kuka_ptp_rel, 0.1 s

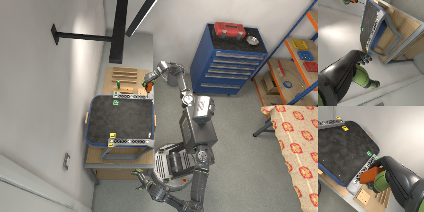R joints 82 90 -34 121 99 -99 27, 329 -380 1219, -3 -1 -100, 100 9 -3, 36, tips 6 21 123, 23 68 125, 6 74 125, -13 67 121, -27 68 109. L joints 67 68 -36 102 106 -78 -71, 488 305 1166, 58 0 -81, 2 100 1, 73, tips 15 -3 125, 21 -91 126, 4 -91 125, -13 -91 122, -27 -92 108. Torso joints 451. Base. Camera 568 560 2486, -19 -50 -84, -98 15 13

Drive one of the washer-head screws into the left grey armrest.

R: PTP_REL {A1 -0.22, A2 0.01, A3 -0.08, A4 -1.27, A5 1.73, A6 0.39, A7 -4.03}
R: GRIP(20.9)
L: GRIP(72.9)
